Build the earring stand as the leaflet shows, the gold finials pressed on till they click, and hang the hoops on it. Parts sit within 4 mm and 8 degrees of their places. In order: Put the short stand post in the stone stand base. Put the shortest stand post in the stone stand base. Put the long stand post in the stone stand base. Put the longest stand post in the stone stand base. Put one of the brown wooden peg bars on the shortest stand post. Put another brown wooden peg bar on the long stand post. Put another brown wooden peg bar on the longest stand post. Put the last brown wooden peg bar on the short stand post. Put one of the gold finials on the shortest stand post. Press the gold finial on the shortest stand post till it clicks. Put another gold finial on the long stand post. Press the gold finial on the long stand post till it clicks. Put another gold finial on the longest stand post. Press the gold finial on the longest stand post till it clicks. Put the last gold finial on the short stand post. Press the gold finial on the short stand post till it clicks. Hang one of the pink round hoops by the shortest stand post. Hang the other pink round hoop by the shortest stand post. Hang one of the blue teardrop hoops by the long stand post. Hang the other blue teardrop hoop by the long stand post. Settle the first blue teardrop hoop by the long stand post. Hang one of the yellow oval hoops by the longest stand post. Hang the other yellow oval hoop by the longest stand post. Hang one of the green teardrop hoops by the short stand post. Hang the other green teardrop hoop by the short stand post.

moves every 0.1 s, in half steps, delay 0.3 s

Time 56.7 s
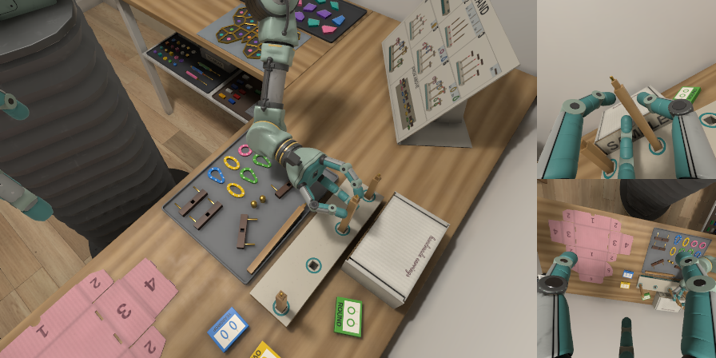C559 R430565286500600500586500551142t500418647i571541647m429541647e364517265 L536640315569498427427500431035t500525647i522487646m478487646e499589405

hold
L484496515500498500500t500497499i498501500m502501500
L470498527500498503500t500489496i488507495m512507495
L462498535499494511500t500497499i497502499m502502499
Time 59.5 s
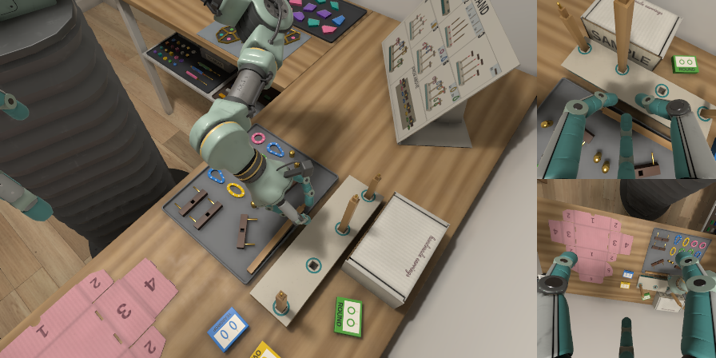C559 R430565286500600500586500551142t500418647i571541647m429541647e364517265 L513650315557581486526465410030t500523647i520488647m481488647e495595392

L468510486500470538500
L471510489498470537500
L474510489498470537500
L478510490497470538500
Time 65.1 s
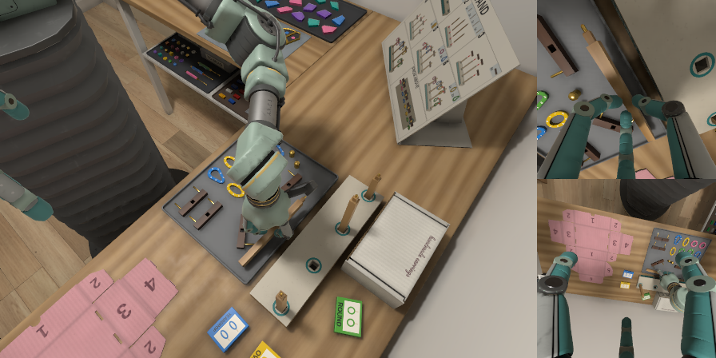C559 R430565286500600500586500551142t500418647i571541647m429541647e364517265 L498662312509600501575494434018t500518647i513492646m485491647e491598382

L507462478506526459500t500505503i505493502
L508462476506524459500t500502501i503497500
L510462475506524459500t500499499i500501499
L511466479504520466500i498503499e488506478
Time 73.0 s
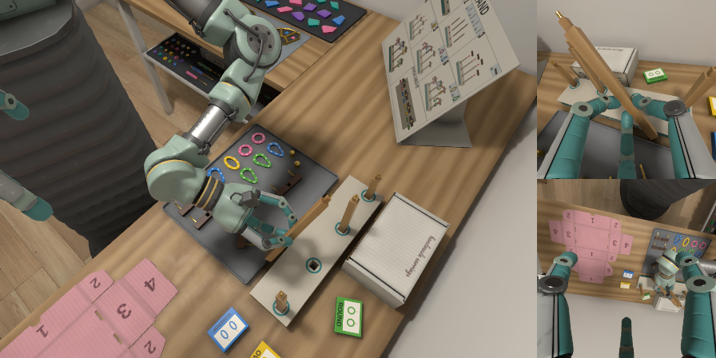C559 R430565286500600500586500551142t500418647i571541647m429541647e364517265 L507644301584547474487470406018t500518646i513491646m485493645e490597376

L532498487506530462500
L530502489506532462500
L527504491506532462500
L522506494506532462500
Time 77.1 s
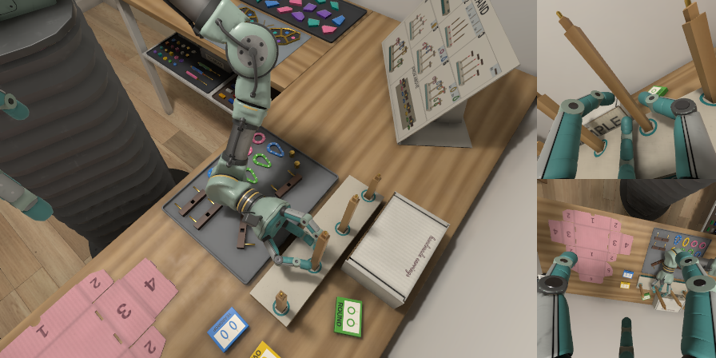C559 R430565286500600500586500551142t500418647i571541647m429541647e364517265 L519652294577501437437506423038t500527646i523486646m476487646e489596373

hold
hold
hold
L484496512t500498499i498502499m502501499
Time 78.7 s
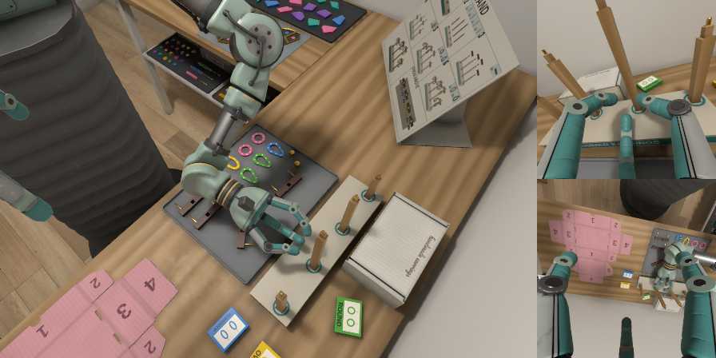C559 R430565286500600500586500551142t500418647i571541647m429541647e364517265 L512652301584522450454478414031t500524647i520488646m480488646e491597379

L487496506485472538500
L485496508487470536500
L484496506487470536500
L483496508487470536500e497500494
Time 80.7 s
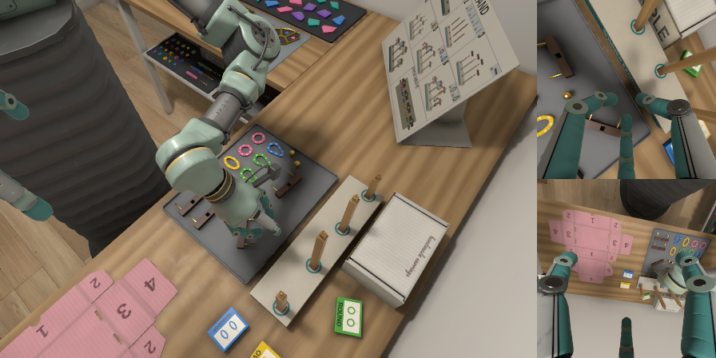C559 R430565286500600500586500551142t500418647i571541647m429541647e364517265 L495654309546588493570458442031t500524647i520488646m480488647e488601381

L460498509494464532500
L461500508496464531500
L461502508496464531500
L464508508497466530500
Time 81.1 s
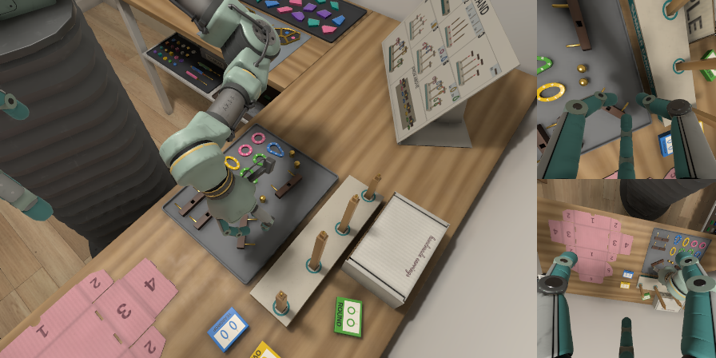C559 R430565286500600500586500551142t500418647i571541647m429541647e364517265 L489654311530595496586471458031t500524647i520488646m480488647e489601381

L471510507499466531500
L478514506499468528500
L484514504500470524500
L489510502501480516500
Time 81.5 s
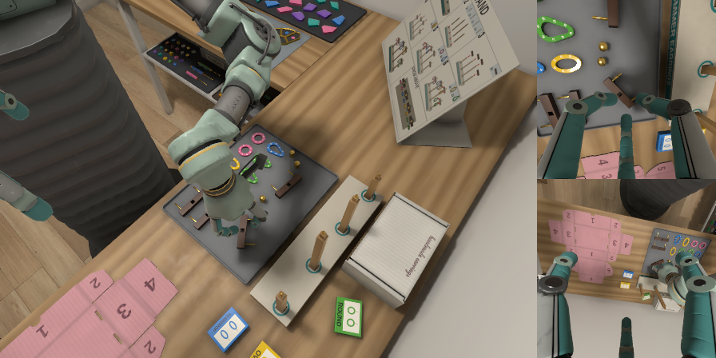C559 R430565286500600500586500551142t500418647i571541647m429541647e364517265 L483655312513599499597487478031t500524647i520488646m480488647e489601382

hold
hold
hold
L499512501
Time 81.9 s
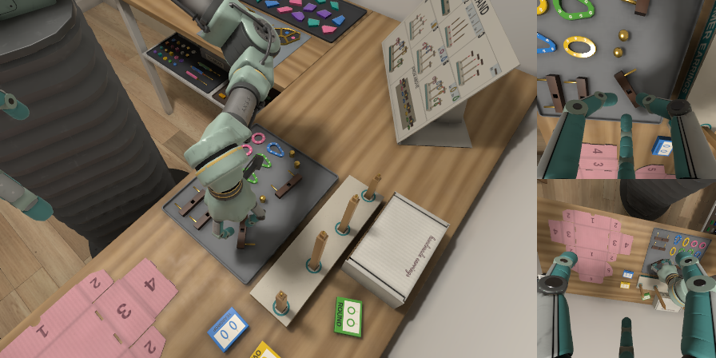C559 R430565286500600500586500551142t500418647i571541647m429541647e364517265 L480657313500600500600500493031t500524647i520488646m480488647e488601383

L499528501
L497540500
L497542500
L497536500
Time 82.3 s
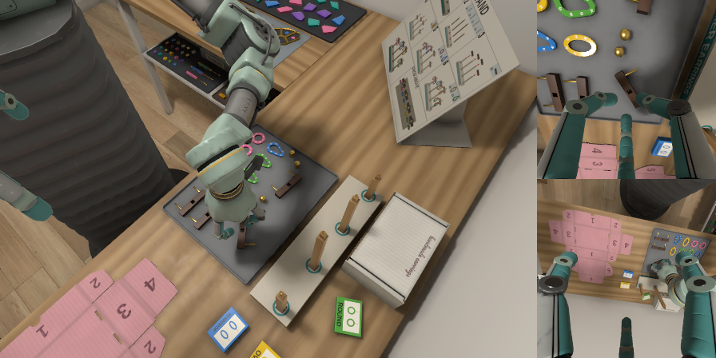C559 R430565286500600500586500551142t500418647i571541647m429541647e364517265 L480659313500600500600500494031t500524647i520488646m480488647e488601383

L497530500
L496522501
L499518501
hold
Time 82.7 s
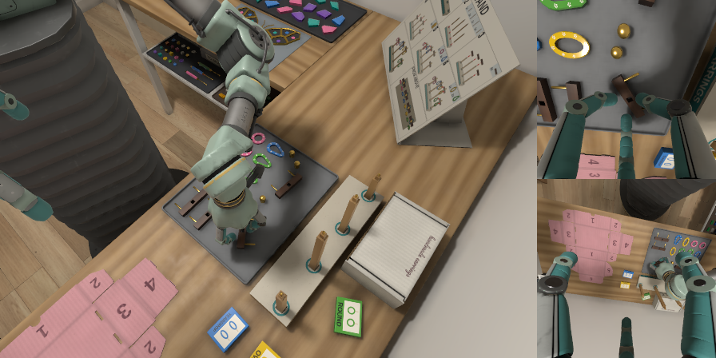C559 R430565286500600500586500551142t500418647i571541647m429541647e364517265 L480666313500600500600500494031t500524647i520488646m480488647e486605383

L499504501
hold
hold
L496496501
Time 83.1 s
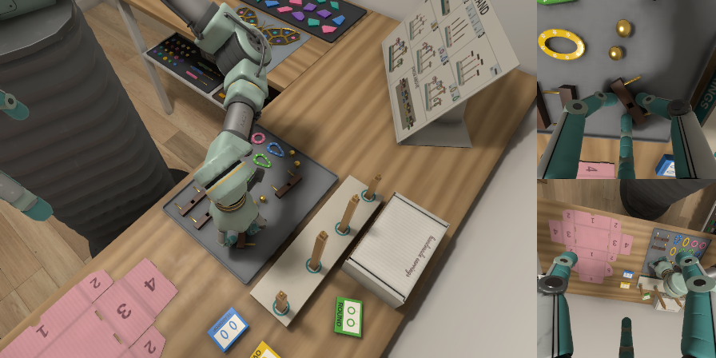C559 R430565286500600500586500551142t500418647i571541647m429541647e364517265 L480669313500600500600500493031t500524647i520488646m480488647e484606383

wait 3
Lt500493500i495503500m505503500
hold
Lm505503500
Lt500493499i497502500m504502500
L497496500t500492498i496503500m504504499
Lt500490497i495505500m505505499
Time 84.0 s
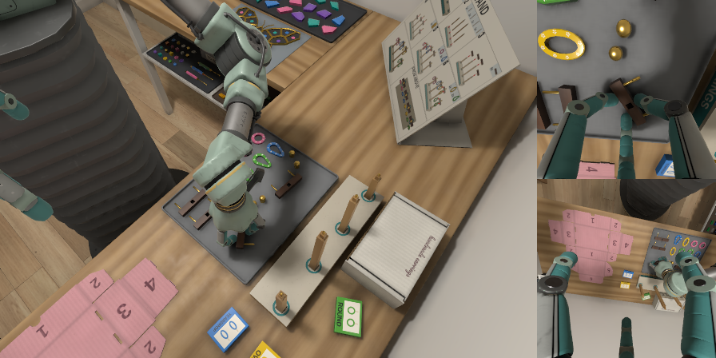C559 R430565286500600500586500551142t500418647i571541647m429541647e364517265 L480669313500600500600500494024t500520647i518490647m482489647e484606383

Lt500491496i494507499m505507498
Lt500491495i494508497m505509497
Lt500491493i494509495m505510495
Li496509494m504511494
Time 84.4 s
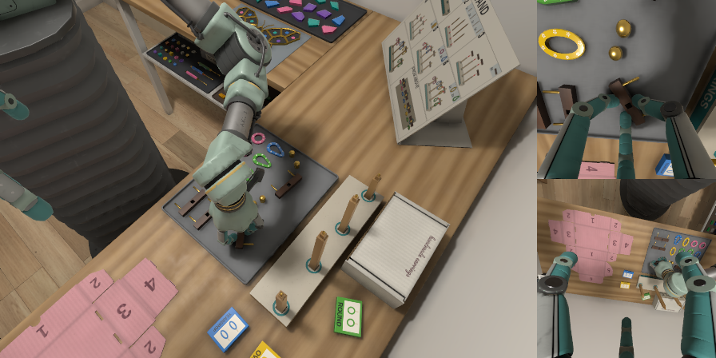C559 R430565286500600500586500551142t500418647i571541647m429541647e364517265 L480669313500600500600500494020t500517648i515490648m485489648e484606383

hold
hold
hold
hold
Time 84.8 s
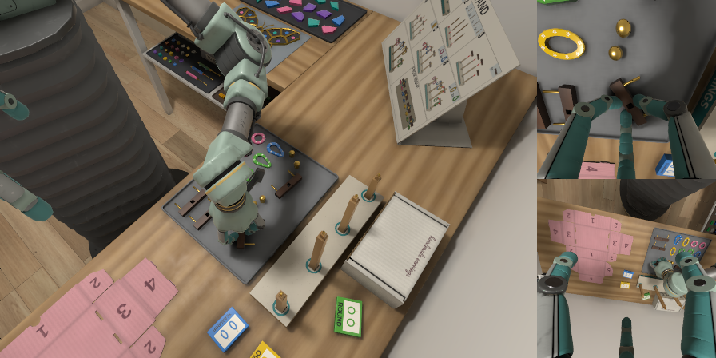C559 R430565286500600500586500551142t500418647i571541647m429541647e364517265 L480669313500600500600500494016t500519646i511492645m488493645e484606383

L497480503500498500500
L500464503500496500500
L504446504500488500500
L511436509500480503500e524474503
L520432517501470504500e528470510
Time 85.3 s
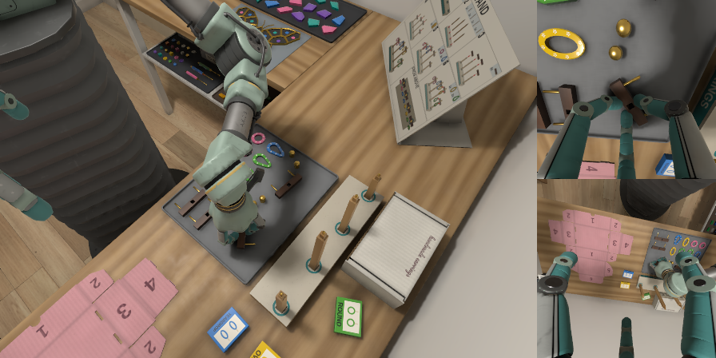C559 R430565286500600500586500551142t500418647i571541647m429541647e364517265 L480669313500600500600500494016t500520646i512492645m488493645e484606383

L534432523501462507500
L545436529503456506500
L554442532503454506500
L558448534503454506500
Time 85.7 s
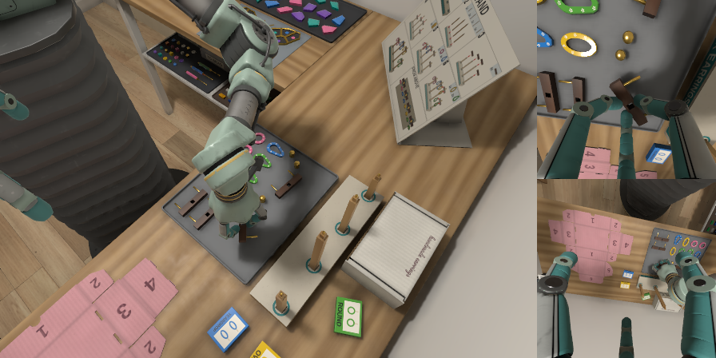C559 R430565286500600500586500551142t500418647i571541647m429541647e364517265 L482659314499600500600501503016t500520646i512492645m488493645e488602384

L562450533501454504500
L565454533501454504500
L565456530503452503500
L565460530503452503500
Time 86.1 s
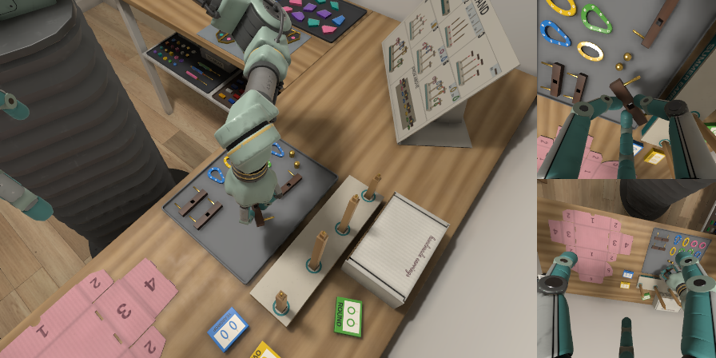C559 R430565286500600500586500551142t500418647i571541647m429541647e364517265 L490650319495600501596504528016t500520646i512492644m488493645e495595389

L565462530503452503500
L565464527501454501500
L564466526503454500500
L564468523503454500500e511478503
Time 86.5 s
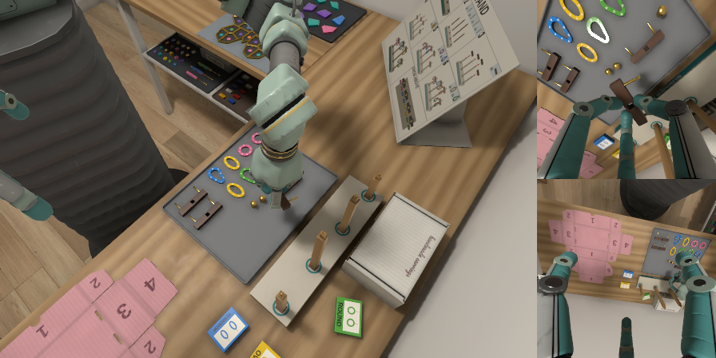C559 R430565286500600500586500551142t500418647i571541647m429541647e364517265 L501643323493600500584506553016t500520646i512492644m488493645e499588394

L561468520503452500500e510480499
L560470518503452500500
L559472517503452500500
L557474515503454500500
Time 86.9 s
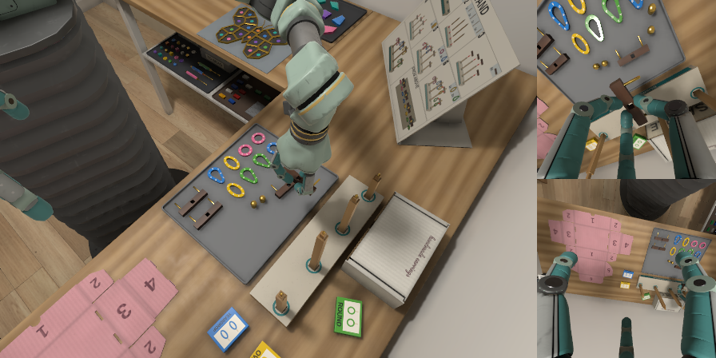C559 R430565286500600500586500551142t500418647i571541647m429541647e364517265 L513638327492600499567506574016t500520646i512492644m488493645e502582397

L554476515503454500500
L553478514501454499500
L550480511503452497500
L549482509503452497500
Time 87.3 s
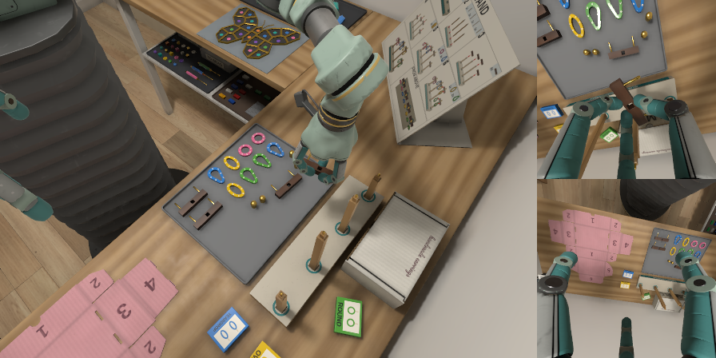C559 R430565286500600500586500551142t500418647i571541647m429541647e363517265 L523634330492600499544505590016t500520646i512492644m488493645e504578397

L548482508503454497500
L548484508501454499500
L546486506501454499500
L544486506503452497500
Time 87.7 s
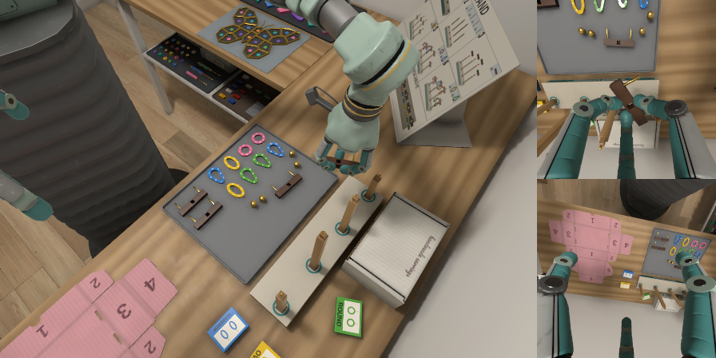C559 R430565286500600500586500551142t500418647i571541647m429541647e363517265 L533631332492600498518503598016t500520646i512492644m488493645e505575396

L539488505503452497500
L538490503503452497500
L535494503503454497500
L534496502503454497500
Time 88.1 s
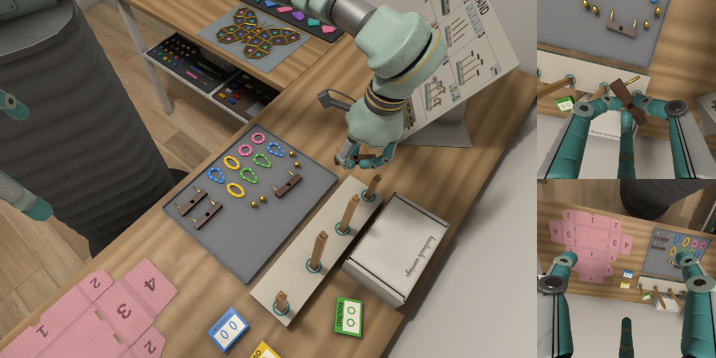C559 R430565286500600500586500551142t500418647i571541647m429541647e363517265 L541629332493600498492502600016t500520646i512492644m488493645e506573393

L531498501502454496500
L530500500502452496500
L525504501502452496500
L521510500503452494500
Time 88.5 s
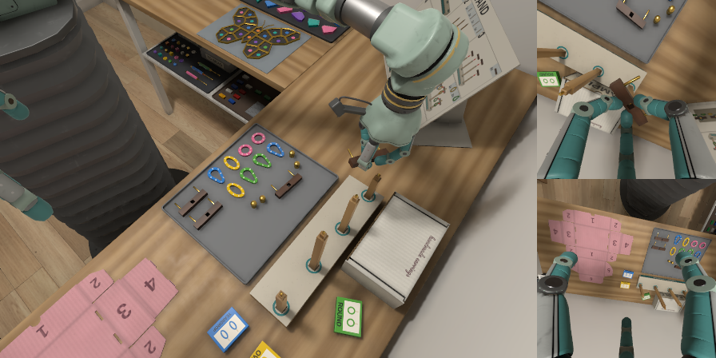C559 R430565286500600500586500551142t500418647i571541647m429541647e363517265 L548628333495600498465500594016t500520646i512492644m488493645e506571389

L518514499503452494500
L513518499503456494500
L507518499503462497500
L501512501503476497500
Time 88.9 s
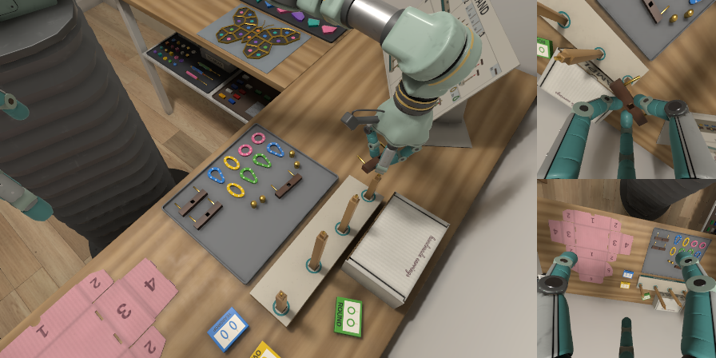C559 R430565286500600500586500551142t500418647i571541647m429541647e363517265 L553630332498600498441500581016t500520646i512492644m488493645e506570386

hold
hold
hold
hold
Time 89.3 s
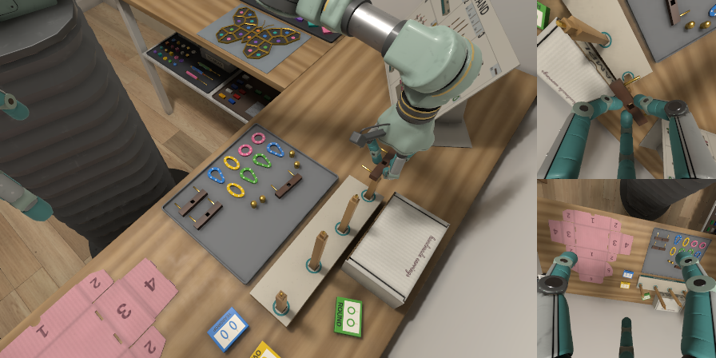C559 R430565286500600500586500551142t500418647i571541647m429541647e363517265 L556633332500600500424500565016t500520646i512492644m488493645e505571382

hold
hold
L493494501
hold
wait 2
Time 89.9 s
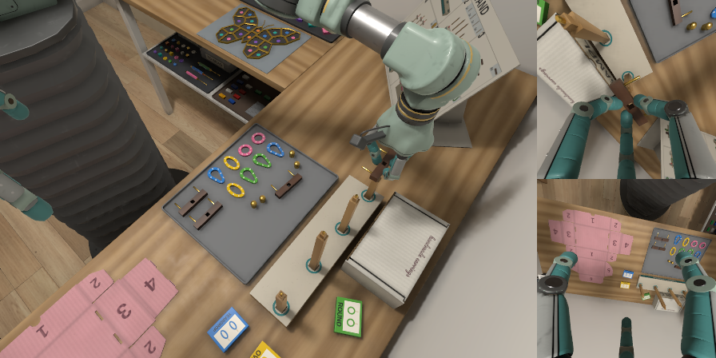C559 R430565286500600500586500551142t500418647i571541647m429541647e363517265 L556633332500600500423500564016t500520646i512492644m488493645e505571382

hold
L496500501501500501500
L496504501
L494508500503500503500
L494508500504502504500
L496508498504502504500
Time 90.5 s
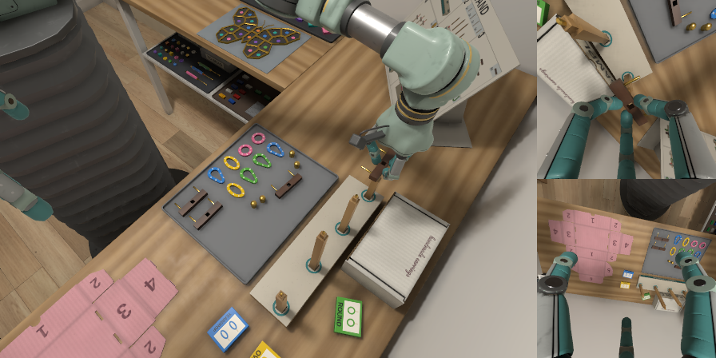C559 R430565286500600500586500551142t500418647i571541647m429541647e363517265 L555633332500600500423500564016t500520646i512492644m488493645e505571382

L496508498504502504500
L496510498504502504500
L496510501
L493510501503500503500
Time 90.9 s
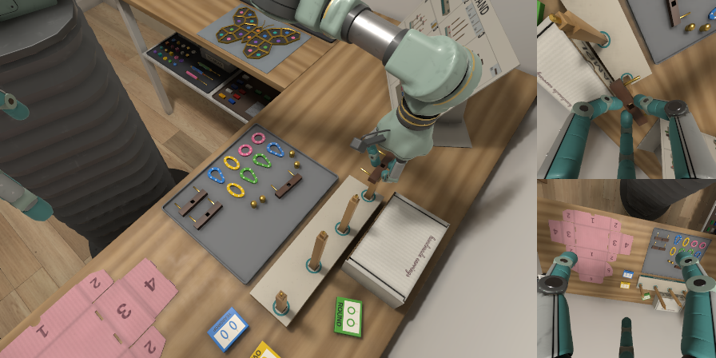C559 R430565286500600500586500551142t500418647i571541647m429541647e363517265 L555635332498600502424497565016t500520646i512492644m488493645e504571378

L493510504501500501500
L493510501
L494510503
L494510503
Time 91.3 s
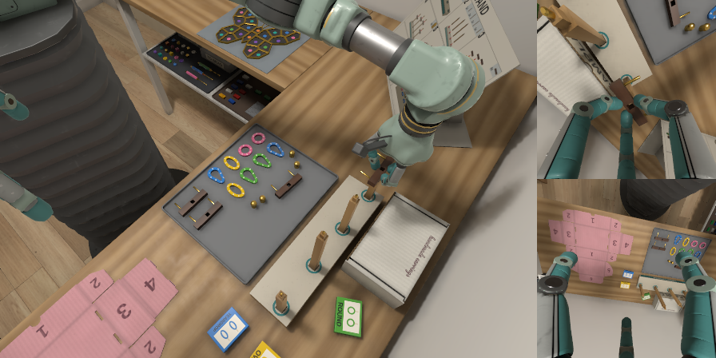C559 R430565286500600500586500551142t500418647i571541647m429541647e363517265 L556638331495600505424494565016t500520646i512492644m488493645e503570373

L493508504
L491508502
L491508502
L491510502
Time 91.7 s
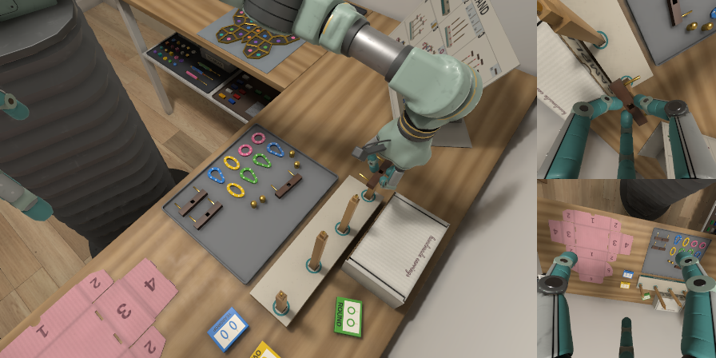C559 R430565286500600500586500551142t500418647i571541647m429541647e363517265 L556641331495600505425493565016t500520646i512492644m488493645e502570370

L493508504
hold
hold
hold
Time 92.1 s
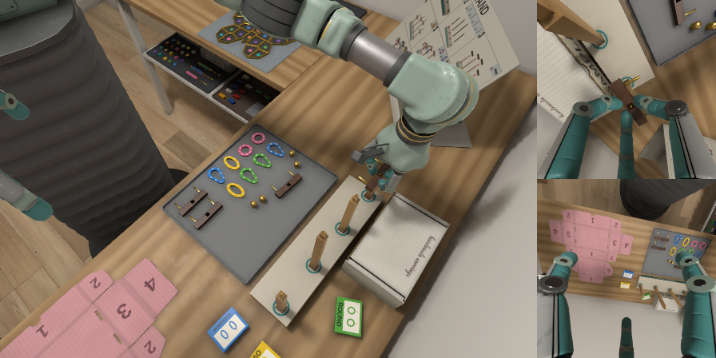C559 R430565286500600500586500551142t500418647i571541647m429541647e363517265 L556643331495600505425493565016t500520646i512492644m488493645e501571369

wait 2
Lt500507500i509495500m491495500
Lt500512500i510494498m490494498
Lt500516499i510494498m490494498
Lt500507500i511494499m489493499
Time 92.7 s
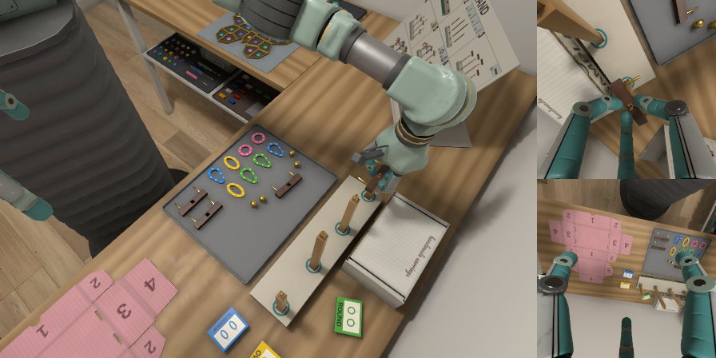C559 R430565286500600500586500551142t500418647i571541647m429541647e363517265 L556644331495600505425493565016t500520646i512492644m488493645e501571368

Lt500498500i505498502m495497502
Lt500493501i502500503m499499503
Li499501503m502501503
Li498501502
